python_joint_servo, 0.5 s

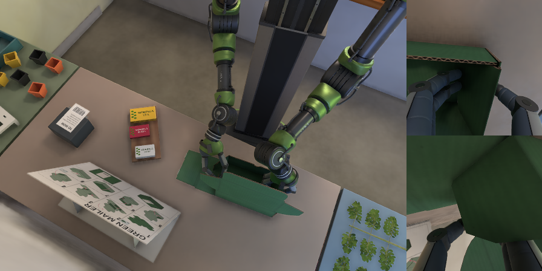R joints -18 -17 87 -58 -34 -24, 493 -117 911, 74 43 -51, -34 90 26, 0, tips 0 -5 145, 12 9 146, -12 10 148. L joints -28 6 78 -40 -98 -65, 467 105 906, 8 3 -100, 7 100 4, 38, tips 0 26 145, 12 -29 146, -12 -28 147. Torso joints 826. Base. Camera 820 -75 1936, -42 -12 -90, -30 95 1
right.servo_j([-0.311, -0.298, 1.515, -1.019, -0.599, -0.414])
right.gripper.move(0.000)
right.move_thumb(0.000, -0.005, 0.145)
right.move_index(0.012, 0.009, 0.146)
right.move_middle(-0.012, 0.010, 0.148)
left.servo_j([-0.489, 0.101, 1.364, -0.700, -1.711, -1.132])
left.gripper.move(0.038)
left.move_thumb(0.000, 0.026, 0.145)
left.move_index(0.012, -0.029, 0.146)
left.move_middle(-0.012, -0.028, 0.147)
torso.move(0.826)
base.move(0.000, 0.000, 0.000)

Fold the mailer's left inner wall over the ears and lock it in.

right.servo_j([-0.311, -0.294, 1.497, -1.042, -0.591, -0.389])
right.move_thumb(0.000, 0.003, 0.141)
right.move_index(0.012, 0.001, 0.142)
right.move_middle(-0.012, -0.006, 0.141)
left.servo_j([-0.433, 0.028, 1.416, -0.635, -1.559, -1.110])
left.gripper.move(0.016)
left.move_thumb(0.000, 0.014, 0.142)
left.move_index(0.012, -0.019, 0.144)
left.move_middle(-0.012, -0.019, 0.145)
